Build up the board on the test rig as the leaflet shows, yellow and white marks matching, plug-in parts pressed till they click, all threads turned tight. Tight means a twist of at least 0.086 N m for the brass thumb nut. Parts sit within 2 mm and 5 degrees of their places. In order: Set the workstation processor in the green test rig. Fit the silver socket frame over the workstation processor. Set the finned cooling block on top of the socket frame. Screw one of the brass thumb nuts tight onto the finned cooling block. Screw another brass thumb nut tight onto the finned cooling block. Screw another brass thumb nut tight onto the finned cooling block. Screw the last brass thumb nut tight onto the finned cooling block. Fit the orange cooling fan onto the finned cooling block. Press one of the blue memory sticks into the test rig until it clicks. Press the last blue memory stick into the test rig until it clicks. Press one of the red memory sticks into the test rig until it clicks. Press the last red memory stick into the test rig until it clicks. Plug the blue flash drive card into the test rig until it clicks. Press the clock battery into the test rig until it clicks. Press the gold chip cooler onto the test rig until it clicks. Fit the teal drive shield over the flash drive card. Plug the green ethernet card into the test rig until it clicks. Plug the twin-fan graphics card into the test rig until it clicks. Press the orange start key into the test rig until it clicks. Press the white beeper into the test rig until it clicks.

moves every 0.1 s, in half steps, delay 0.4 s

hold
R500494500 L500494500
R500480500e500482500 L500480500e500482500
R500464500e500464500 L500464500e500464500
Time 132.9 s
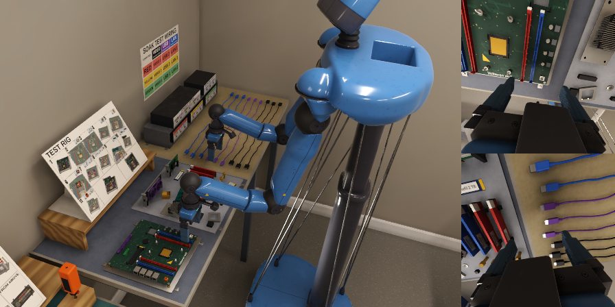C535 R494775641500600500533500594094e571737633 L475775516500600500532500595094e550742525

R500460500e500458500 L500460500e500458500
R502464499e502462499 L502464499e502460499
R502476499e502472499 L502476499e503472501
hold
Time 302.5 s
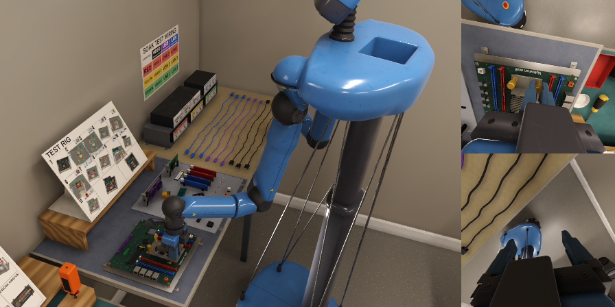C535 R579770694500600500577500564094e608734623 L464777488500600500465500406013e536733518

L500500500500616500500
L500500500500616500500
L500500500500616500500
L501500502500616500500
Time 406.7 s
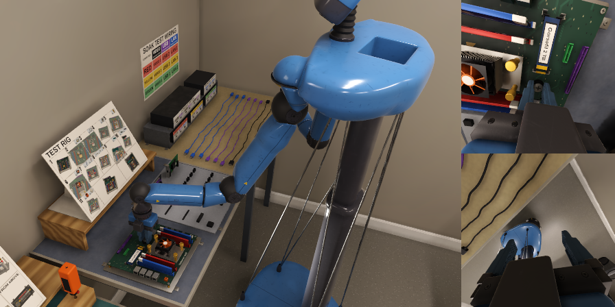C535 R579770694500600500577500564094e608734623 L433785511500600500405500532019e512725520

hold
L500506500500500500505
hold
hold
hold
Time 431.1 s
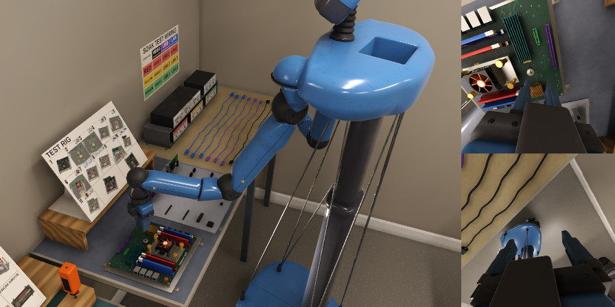C535 R579770694500600500577500564094e608734623 L431772519500600499436501577029e509724522

L514490613500580500496
L514490615500580500500
L514490613502580499500
L514490613502580499500
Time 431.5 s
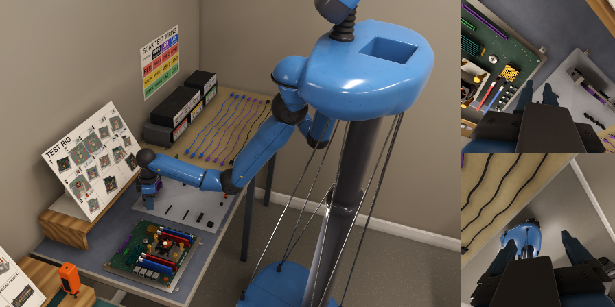C535 R579770694500600500577500564094e608734623 L434770545500600500493500600024e511725531

L515490612502580499500
L514490608502578499500
L513490605503576501497
L510492593501570502497
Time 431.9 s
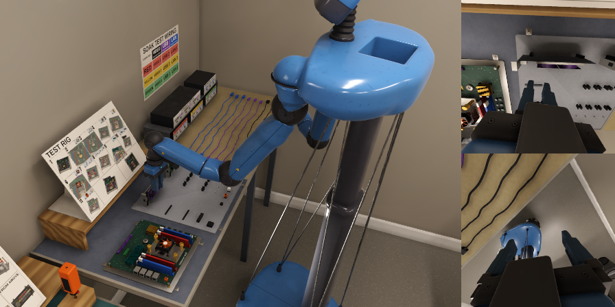C535 R579770694500600500577500564094e608734623 L437767573500600499559500581020e510722543

L510494582500562500500
L510496580502556499500
L511498584502554499500
L510502582501554502500
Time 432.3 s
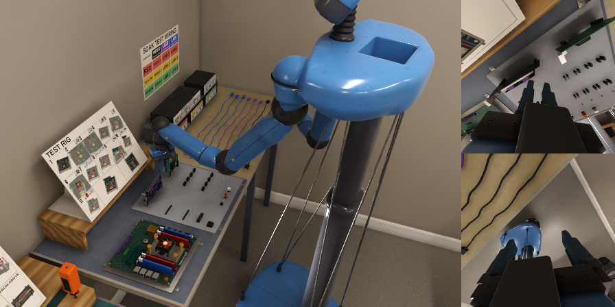C535 R579770694500600500577500564094e608734623 L440765597500600499594500534017e507717554

L509506574501552502500
L509510557502542499500
L506512538502530499500
L503508518500516500500
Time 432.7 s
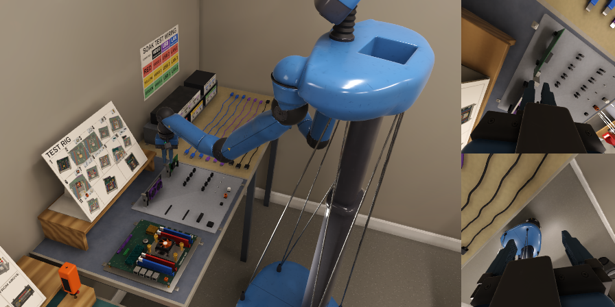C535 R579770694500600500577500564094e608734623 L442765615500600500600500492017e504710565

hold
hold
hold
hold
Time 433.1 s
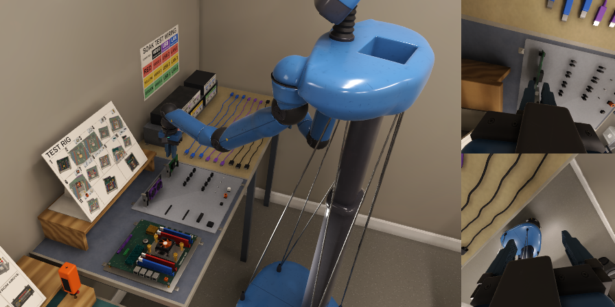C535 R579770695500600500577500564094e608734623 L444768624500600500595499468017e503706570

hold
L500516500
L500530500
L499530498
L499526498
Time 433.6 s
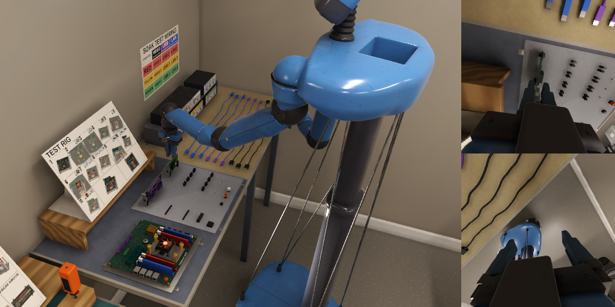C535 R579770694500600500577500564094e608734623 L444768624500600500595500468017e502705570

L500524500
L501522502
L500512500
hold
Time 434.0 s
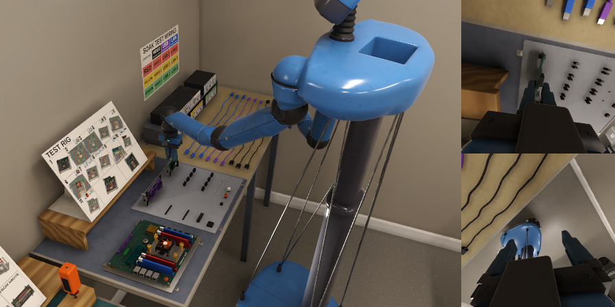C535 R579770694500600500577500564094e608734623 L444773624501600500595499468017e502705571

hold
hold
L500500500500498500483
hold
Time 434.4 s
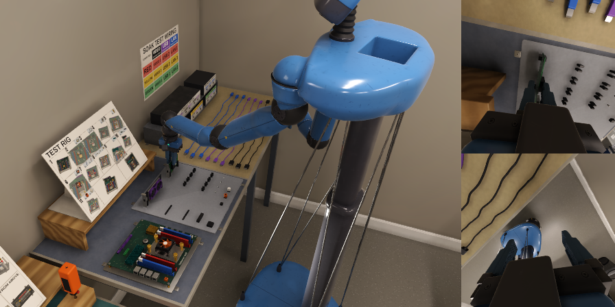C535 R579770694500600500577500564094e608734623 L444777624500600500595499468017e502704571

hold
hold
hold
hold
hold
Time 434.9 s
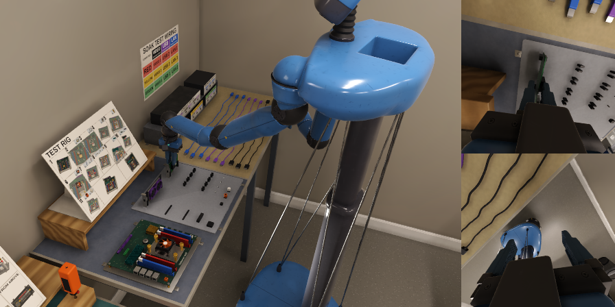C535 R579770694500600500577500564094e608734623 L444777624500600500595499469013e501704571

hold
L502476499
L501450497
L499430492500500500500
L496422478
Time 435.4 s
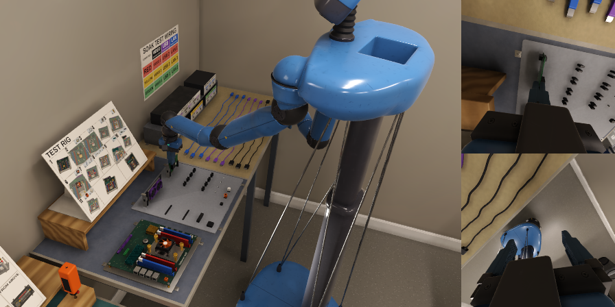C535 R579770694500600500577500564094e608734623 L444777624500600500595500468000e501704571

L490428446
L484442414
L480462392
L476478383
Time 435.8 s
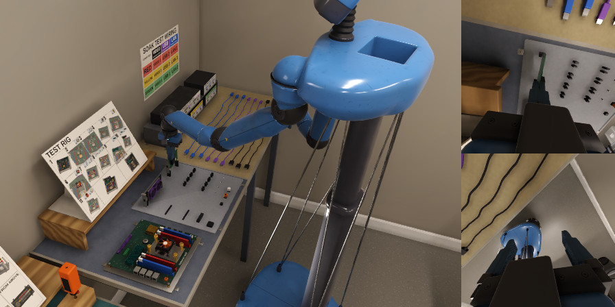C535 R579770694500600500577500564094e608734623 L443766623500600500595500468000e503707569

L475486381500500500500
L476488383
L476492383501500504500
L474498383500500506500
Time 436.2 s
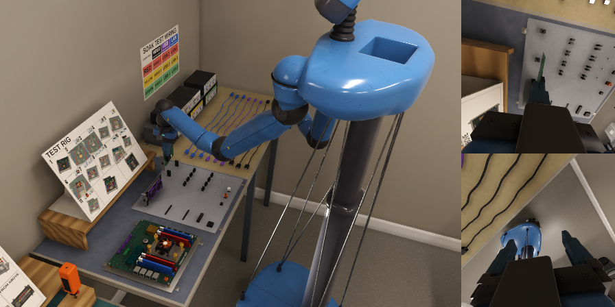C535 R579770694500600500577500564094e608734623 L440754603500600500595500468000e504714557

L476506383499500503500
L478514382497500499500
L476520383499500496500
L477522385498500494500
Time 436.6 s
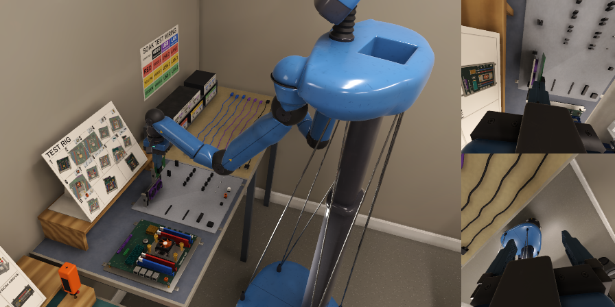C535 R579770694500600500577500564094e608734623 L435752580499600501595502468000e504718547

L477520385
L477518385
L477520385
L477520386
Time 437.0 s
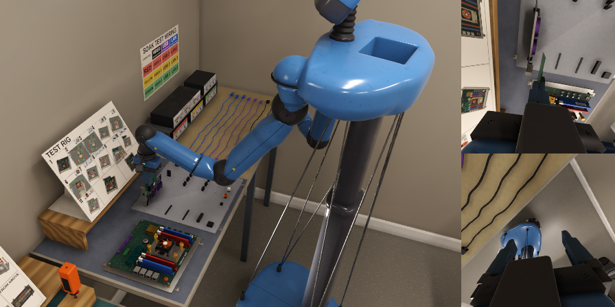C535 R579770694500600500577500564094e608734623 L429755554499600501595501468000e504720536

L478518388
L478518395
L482516408
L484514425
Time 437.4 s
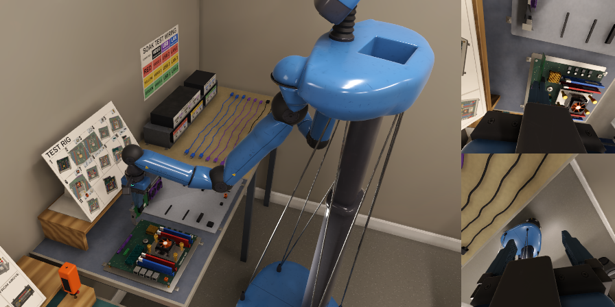C535 R579770694500600500577500564094e608734623 L424760528501600500595500468000e501719526

L491514448
L494514468
L497510486
L499502496
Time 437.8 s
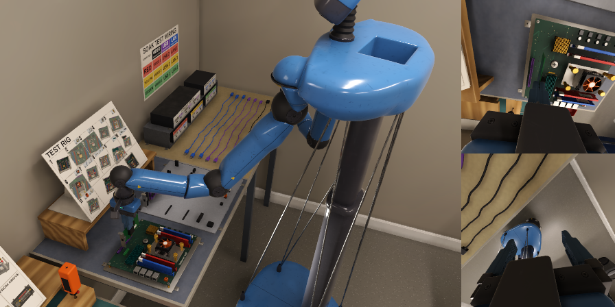C535 R579770694500600500577500564094e608734623 L419764503501600501595499468000e496715515

L500498500
hold
hold
hold
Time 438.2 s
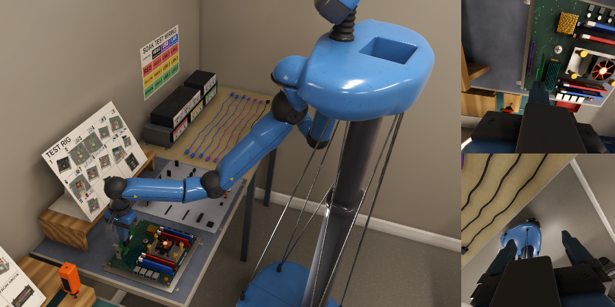C535 R579770694500600500577500564094e608734623 L418767497501600500595499468000e495714513

hold
L500510500
L500520500
L500518500
L500514500
L499512498
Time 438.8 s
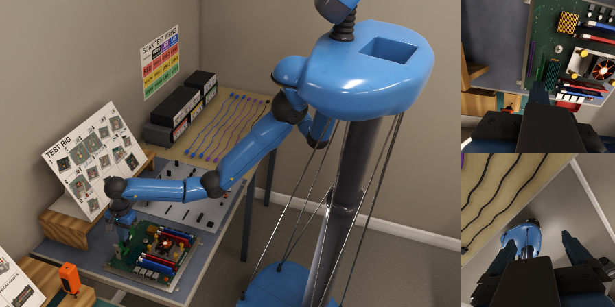C535 R579770694500600500577500564094e608734623 L418767496500600500595500468000e496714513

L502510499
L502506499
hold
hold
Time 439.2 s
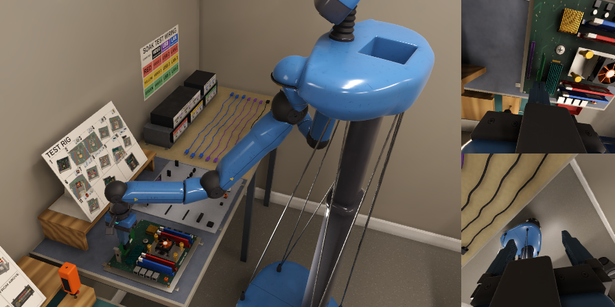C535 R579770694500600500577500564094e608734623 L418772496501600500595500468000e496714513

L500504500
L500506500
L500510500
L500516500
L500524500
L500530500
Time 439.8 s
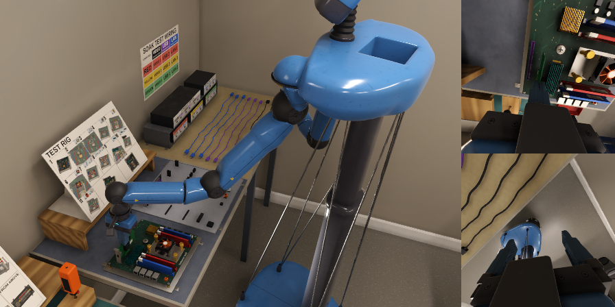C535 R580770694500600500577500564094e608734623 L418772496500600500595500468000e495714513

L500536500
L500540500
hold
hold
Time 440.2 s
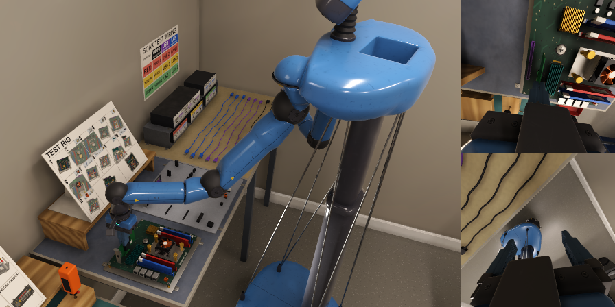C535 R580770695499600500577501564094e608734623 L418773496500600500595500468000e495714513

L502532499
L502524499
L500516500
L500508500
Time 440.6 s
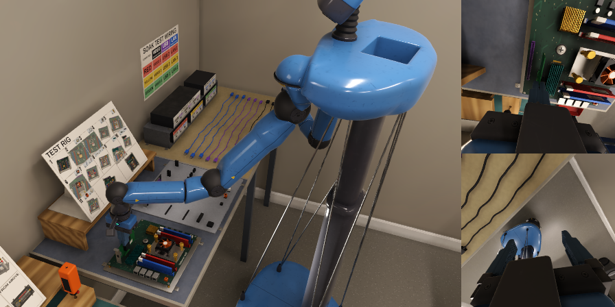C535 R581770695499600500577501564094e608734623 L418773496499600500595501468000e495713513

L500506500
L500502500
hold
hold
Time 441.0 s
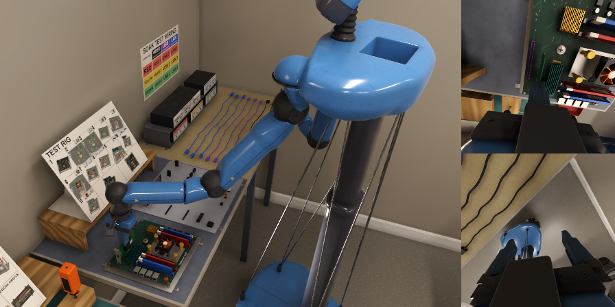C535 R580770694499600500577501564094e608734623 L418773496500600500595500468000e495714513

L500500500
L500498500
hold
L500496500
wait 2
